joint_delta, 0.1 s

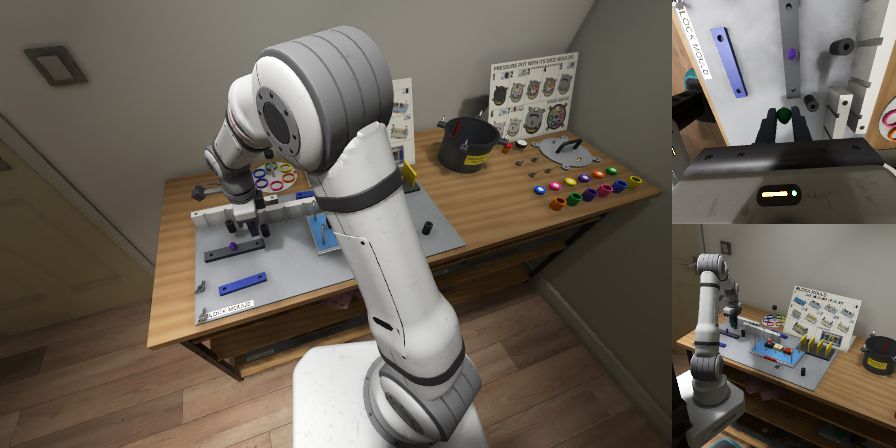R joints -38 27 106 0 47 -65, 465 314 116, 0 0 -100, 98 21 0, 21. Torso joints 452. Base. Camera 0 142 678, 63 -6 -77, -10 -99 0

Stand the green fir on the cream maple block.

R558471532496498445492 B500500500
